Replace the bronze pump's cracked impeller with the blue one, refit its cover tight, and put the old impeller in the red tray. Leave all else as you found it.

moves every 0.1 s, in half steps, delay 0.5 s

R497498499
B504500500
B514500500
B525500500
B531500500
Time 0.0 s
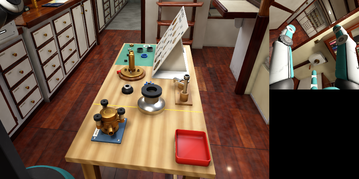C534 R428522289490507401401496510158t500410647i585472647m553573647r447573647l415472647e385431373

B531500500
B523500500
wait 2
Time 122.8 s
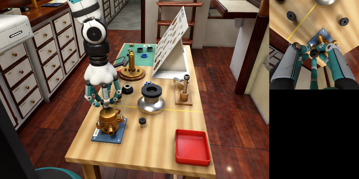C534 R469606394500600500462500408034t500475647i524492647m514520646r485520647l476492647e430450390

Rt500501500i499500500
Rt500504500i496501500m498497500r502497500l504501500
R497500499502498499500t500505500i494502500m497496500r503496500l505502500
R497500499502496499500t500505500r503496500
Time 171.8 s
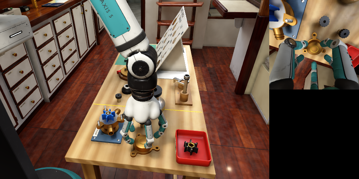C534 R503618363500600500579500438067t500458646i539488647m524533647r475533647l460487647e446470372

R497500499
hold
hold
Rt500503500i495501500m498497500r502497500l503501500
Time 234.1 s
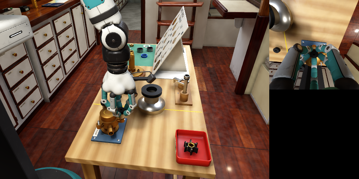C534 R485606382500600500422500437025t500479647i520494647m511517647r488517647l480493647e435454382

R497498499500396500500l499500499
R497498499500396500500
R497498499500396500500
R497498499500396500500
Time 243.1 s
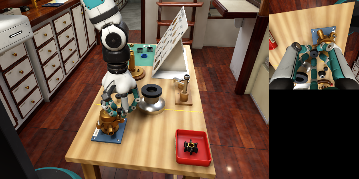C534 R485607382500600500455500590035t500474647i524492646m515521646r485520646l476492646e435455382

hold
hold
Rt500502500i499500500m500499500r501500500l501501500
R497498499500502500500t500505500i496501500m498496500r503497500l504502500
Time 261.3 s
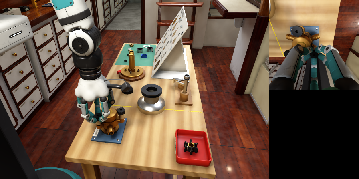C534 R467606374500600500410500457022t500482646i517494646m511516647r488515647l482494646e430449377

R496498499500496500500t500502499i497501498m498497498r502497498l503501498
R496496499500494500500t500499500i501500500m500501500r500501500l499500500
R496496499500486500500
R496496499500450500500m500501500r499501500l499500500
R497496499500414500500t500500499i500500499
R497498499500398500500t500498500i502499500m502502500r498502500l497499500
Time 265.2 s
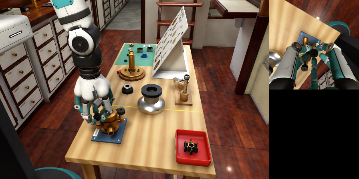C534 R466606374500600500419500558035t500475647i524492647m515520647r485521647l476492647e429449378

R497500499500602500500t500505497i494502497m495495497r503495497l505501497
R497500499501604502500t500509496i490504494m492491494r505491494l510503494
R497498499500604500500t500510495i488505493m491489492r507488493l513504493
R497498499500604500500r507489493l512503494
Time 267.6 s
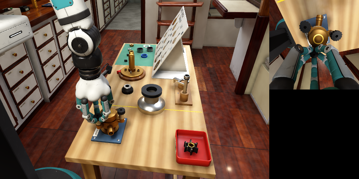C534 R467606374500600500513500401021t500481647i518494646m511515647r490515647l482494646e429449378

R497498499500560500500
hold
hold
R497498499500500500500
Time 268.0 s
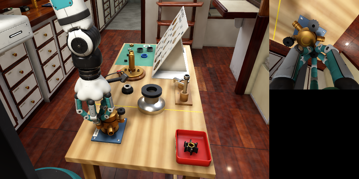C534 R467607374500600500437501422021t500481647i518494646m511515647r489515646l482494646e429449377

hold
hold
Rt500507497i492504496m494492495r504491495l509502496
R497498499500498500500t500502499i497501499m498497499r502497499l503501499
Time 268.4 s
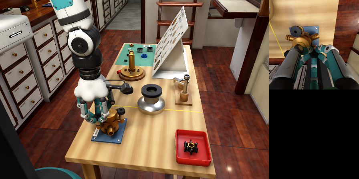C534 R467607374500600500409500459021t500481647i518494646m511515647r489515646l482494646e430449377

R497498499500496500500t500499500i501500500m500501500r500501500l499500500
R497498499500486500500
R497498499500452500500t500499500m501501500r499501500
R497498499500416500500i501500500l499500500
R497498499500398500500t500497500i503499500m502502500r498502500l497499500
R497498499502396499500t500495499i505498500m503504499r497504499l495499500
R497498499502396499500t500496500l496499500
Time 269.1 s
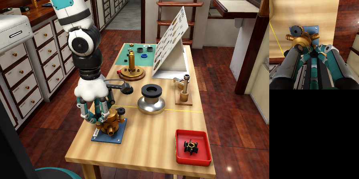C534 R467606374500600500410500457023t500480647i519494647m511516647r489516647l481494647e430449377

R497498499499396498500t500498500i502499500l498499500
R497498499499396498500
R497498499500396500500
R497500499500396500500
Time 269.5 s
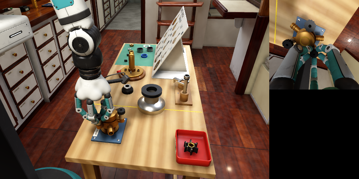C534 R467606374500600500445500416026t500478647i521494647m512517647r488517647l479493647e430449378

R497500499500396500500
R497498499500396500500
R499498498500394500500
R497498499500396500500
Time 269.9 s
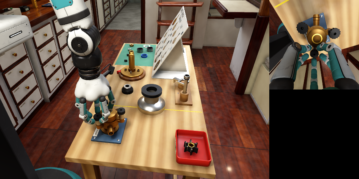C534 R466606374500600500522500402035t500475647i524492646m515520646r485520646l476492646e429449377

R497498499500396500500
R497498499500396500500
R497498499500396500500
R497498499500396500500
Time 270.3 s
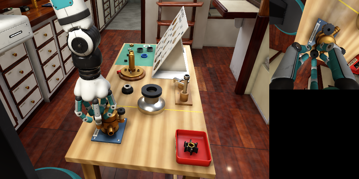C534 R466606374500600500585500447035t500475647i524492646m515521646r485521646l476492646e429449377

R497498499500396500500
R497498499499396498500
R497498499499396498500
R497498499500396500500
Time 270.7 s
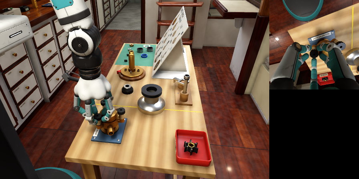C534 R467606374500600500597500525035t500475647i524492646m515521646r485521646l476492646e429449377

R497500499500396500500
R497500499500396500500
R497498499500396500500
R497498499500396500500
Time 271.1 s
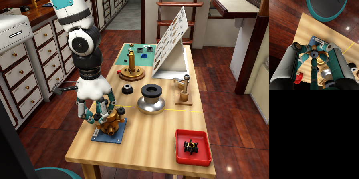C534 R467606374500600500550500587035t500475647i524492646m515521646r485521646l476492646e429449377

R497498499500402500500
R497498499500440500500
R497498499499480498500
hold
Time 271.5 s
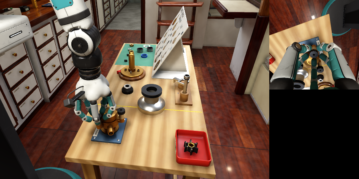C534 R466607374500600500473500596035t500475647i524492646m515521646r485521646l476492646e430449377

hold
Rt500503499i499500500m499499500r501499500l501501500
R499498498502502499500t500506499i496501500m497496500r502497500l504502500
R499498498502504499500t500505500
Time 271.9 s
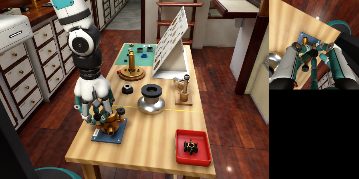C534 R466606374500600500420500559035t500475647i524492646m515521646r485521646l476492646e430449378

R497498497500514500500t500504500i496501500m497496500r503497500l505501500
R497498499500548500500t500504500i495501500m497496500r503497500l505501500
R497498499500584500500t500501500i495501500m497496500r503497500l505501500
R497500499501602502500i498501500m499500500r502496500l505502500
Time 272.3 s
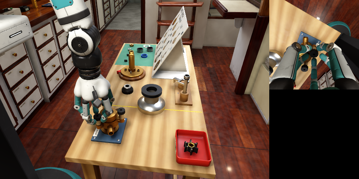C534 R466606374500600500419501558035t500475647i524492646m515521646r485520646l476492646e429449378

R496500499501604502500t500502499i498501498m498498498r501498499l503501498
R497500499500604500500t500506497i493503496m495494496r503495497l507502496
R496500499500604500500t500509496i489504494m492490494r506492494l511503493
R496500499500606500500t500510495i487505493m491489493r507490494l513504493
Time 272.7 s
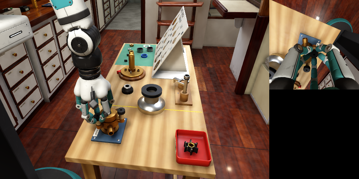C534 R467606374501600500430500572025t500480647i520493647m512516647r488517646l481494647e429449377

R497498499500606500500
R497498499500604500500i489504494
R497498499502604499500l512503493
R497498499502604499500r507491494
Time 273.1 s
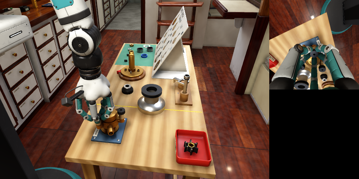C534 R467606374500600500501500600023t500480647i519493647m512516647r489516647l482494647e429449377

R497498499500604500500
R498498501500604500500
R497498499500604500500
R497498499500606500500
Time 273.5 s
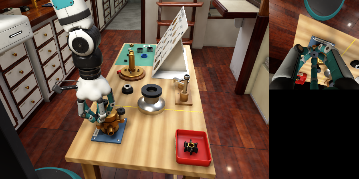C534 R467607374500600500573500568022t500481646i518494646m511515646r489515646l483495647e430449378

R497498499502606499500
R497498499502604499500
R497498499500604500500
R497498499500604500500
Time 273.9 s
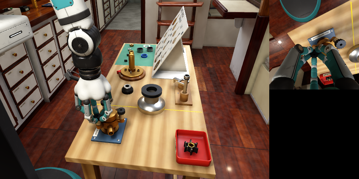C534 R467607374500600500599500486022t500481646i518494646m511515646r489515646l483494646e430449377

R497498499500604500500
R497498499500604500500
R497498499500604500500
R497498499500604500500
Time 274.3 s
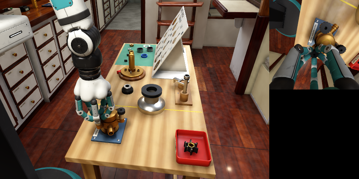C534 R467607374500600500566500425022t500481646i518494646m511515646r489515646l483495646e430449377

R497498499500604500500
R497498499500606500500i488503494l512503494
R497498499500598500500
R497498499500560500500
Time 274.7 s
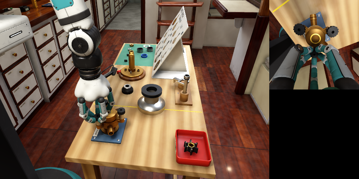C534 R467607374500600500483500402022t500481646i518494646m512515646r489515646l483494646e430449377

hold
Rt500508497i490502496m493491495r506493496l510502495
Rt500506497i492502497m494493496r505495497l508502496
Rt500505498i494501497m496495497r504496497l506501497
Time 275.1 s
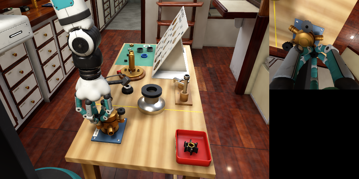C534 R467607374500600500423500436022t500481646i518494646m511515646r489515646l483494646e430449378

Rt500502499i498501499m498498499r501498499l502501499
Rt500500499i500500499m500500499r499500500l499500500
R497498499502496499500t500499500m500501500
R497498499502486499500i501500500m500501500r500501500
R497498499500452500500t500499500m500501500r500501500l499500500
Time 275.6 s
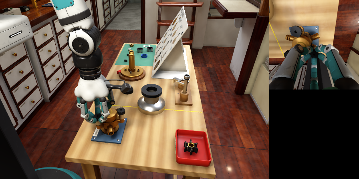C534 R467607374500600500409500458022t500481647i519493647m512515647r489516646l482494646e430449378

R497498499499416498500t500497500i503499500m502502500r498503500l497499500
R497500499499398498500t500496499i504498499m503503499l496499499
R497498499500396500500i503498500
R499498498500396500500t500498500i502499500m502502500l497499500
R499498498500396500500r499501500
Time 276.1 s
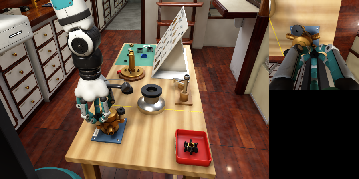C534 R467607374500600501414500450025t500479647i520493647m512517647r488517646l481494647e430449377

R497498497500396500500
R497498499500396500500m500501500
R497498499500396500500
R497500499500396500500
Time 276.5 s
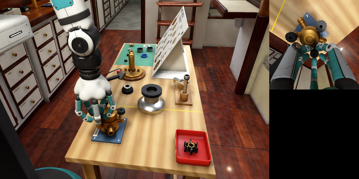C534 R467607375500600500472500404032t500476646i523492646m515519646r486519646l478493646e430449378

R497500499502396499500
R497498499502396499500
R497498499500396500500
R497498499499396498500
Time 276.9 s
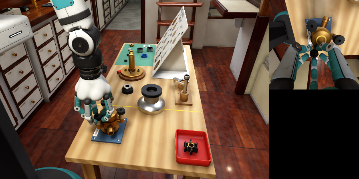C534 R467606374500600500550500413034t500475647i524492646m515520646r485520646l476492646e430449378

R497498499499394498500
R497498499500396500500
R497498499500396500500
R497498499500396500500
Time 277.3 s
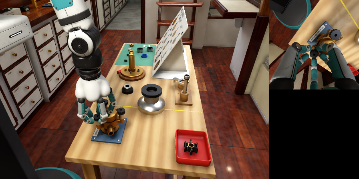C534 R467607374500600501597500475034t500475647i524492646m515521646r485520646l476492646e430449377

R497498499500396500500
R497498499499396498500
R497500499499396498500
R497498499500396500500
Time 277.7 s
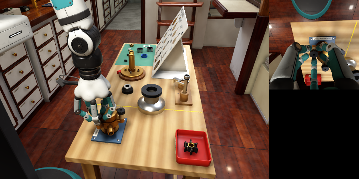C534 R467607374500600501580500561034t500475647i524492646m515521646r485520646l476492646e430449377

R497498499500396500500
R497498499500396500500
R497498499500396500500
R497498499499402498500
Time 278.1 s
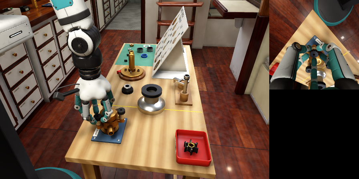C534 R467607374500600500522500598034t500475647i524492646m515521646r485520646l476492646e430449377

R497500497499440498500
R497498499500480500500
R499498498
hold
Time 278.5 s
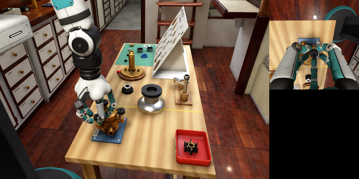C534 R467607375500600500445500584034t500475647i524492646m515521646r485520646l476492646e430449377

Rt500502500i499501500m499499500r501499500l501500500
Rt500505500i496502500m497496500r503496500l504501500
R496498499500502500500t500505500
R497498499500504500500t500505500i496502500m497496500r503496500l504501500
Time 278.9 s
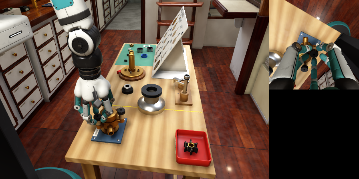C534 R467607374500600500419500558034t500475647i524492646m515521646r485520646l476492646e430449378

R497498499500512500500i495502500m497496500r503496500l504501500
R497498499500548500500t500500499m497496500r501498500l504501500
R497498499502586499500t500499499i499500500m499500500r500500499l504502500
R497500499502602499500t500506498i495502497m496496497r504494497l505502498
R497500499500604500500t500513495i487505492m491489492r509487492l513504492
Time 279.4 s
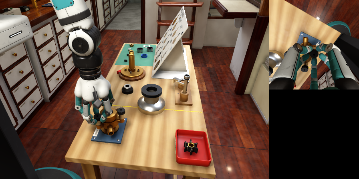C534 R467607374500600500419500559028t500479647i521493646m513518647r487518647l479493646e430449377

R497500499500604500500t500517492i479507487m486482487r513481487l521506487
R497498499500604500500t500517491i479508486m486482486r514480486l522506486
R497498499500604500500r513481486
R497498499500604500500i480508487m485483487l521505487
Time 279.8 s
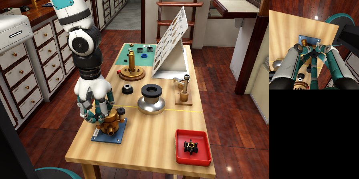C534 R467606374500600500445500584025t500479647i519493647m512516647r489517647l481494647e429449377

R497498499500606500500t500516491m485484487
R497498499500606500500
R497498499502604499500
R497498499502604499500
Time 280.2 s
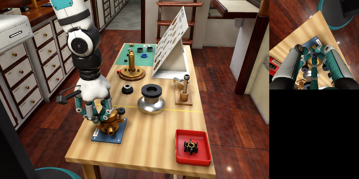C534 R467607374500600500531500595021t500482647i517494646m512514646r490515646l482496646e430449377

R497498499500604500500
R497498499501604502500i481508488m485484487l521504487
R497498499502604499500
R497498499502604499500
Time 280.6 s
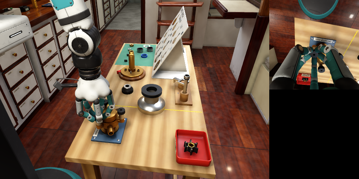C534 R467607374500600500585500552021t500482646i517494646m512514646r490515646l482496646e430449378

R497498499500606500500
R497498499500606500500
R497498499500604500500
R497498497500604500500
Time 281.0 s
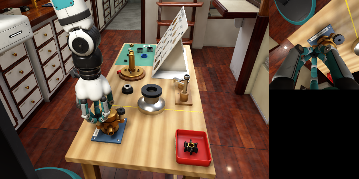C534 R467607374500600500597500476021t500482646i517494646m512514646r490515646l482496646e430449378

R497498499500604500500t500517490m484485487r514481485l521503487
R497498499502604499500
R497498497500604500500
R497498499500604500500
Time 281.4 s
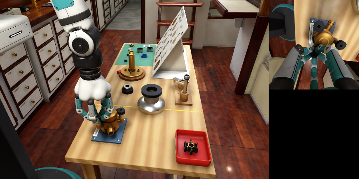C534 R467607374500600500550500413021t500482646i517494646m512514646r489515646l482495646e430449377

R496498499500604500500
R496498499500598500500
R497498499500560500500
R497498499500522500500i482511488m482486487r510479486l521500488
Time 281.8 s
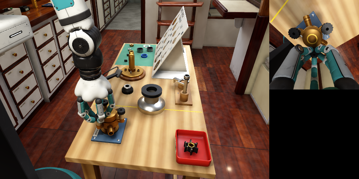C534 R467607374500600501473500404021t500482646i517494646m512514646r490515646l482495646e430449377

hold
Ri482514488r508478487l521497489
Rt500513493i486510492m488488491r508484491l516498492
Rt500505498i495504498m495496498r502494498l506500498
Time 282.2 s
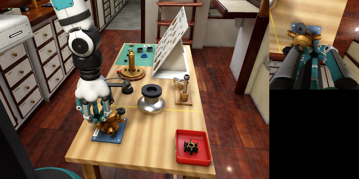C534 R467607374500600500413500450020t500482646i517492646m512514646r492516646l482497646e430449377

Rt500499500i500499500m501500500r501500500l500501500
Rr500501500l499500500
Rt500499499i500500499m500501499
Ri501500499r499500499l499499499
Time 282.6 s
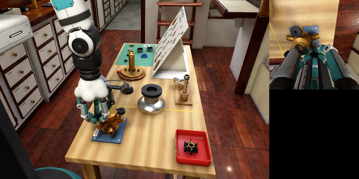C534 R467607374500600500409500459020t500482646i516491646m512514646r492516646l482498646e430449377

Rt500498499i503500499m501503499r498502499l498499499
Rt500493500i508500500m503506500r494505500l493496500
Rt500490500i510500500m504508500r491507500l492494500
Rt500493501i507500501m503506501r493504501l494495501
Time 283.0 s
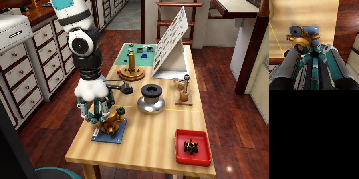C534 R467607374500600500409500459025t500480647i518490647m514515647r492518647l480498646e430449377

Rm501504501
Ri501501501
hold
Rl500499500
hold
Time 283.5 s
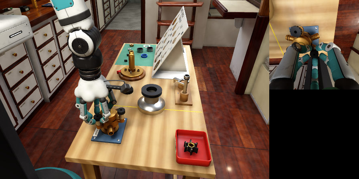C534 R467607374500600500409500459036t500474646i524490646m516520646r487522646l475495646e430449377

hold
R497484499t500497500i503499500m502502500r498502500l497499500
R497466497499498498500t500494500i506498500m504505500r496505500l493498500
R497448497499498496500t500491500i509497500m506508500r494508500l490497500
R497436499500500494500t500489500i511497500m506509500r493509500l489496500
R496420499499500490500t500489500i512496500m507510500r493510500l489496500
R496410499498498486500t500489500i512496500m507510500r493510500l489496500
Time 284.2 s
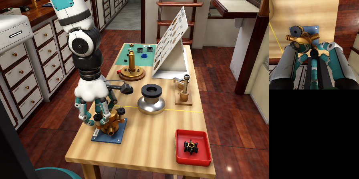C534 R467607374500600500409500459043t500471647i528491647m517524647r483524647l473491646e430449377

R496406499499498484500t500489500i512496500m507510500r493510500l489496500
R495410497498500482500t500489500i511496500m507510500r493510500l488497500
R495420497498500482500t500488500i511496500m507510500r493510500l488497500
R497434499498500482500t500488500i511496500m507510500r493510500l488496500
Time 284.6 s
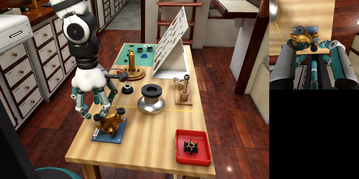C534 R467597374503600500409503458060t500462647i536488647m522530647r478531647l464488646e421442378

R497452499499500484500t500489500i512496500m507510500r493509500l489496500
R497466499498498488500t500490500i510497500m506509500r493508500l490496500
R499480498i507498499l493498500
R497494499501500497500
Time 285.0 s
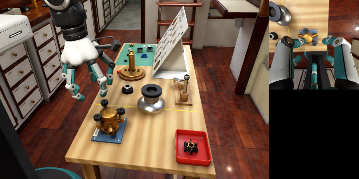C534 R466574374517598498411515457091t500446647i551483647m531543647r469543647l449483646e394429381

R499500498
hold
hold
hold
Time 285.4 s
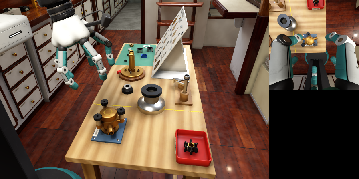C534 R466565374528596497413524457116t500434647i562479647m539553647r462553647l438480647e384427382

hold
hold
hold
hold
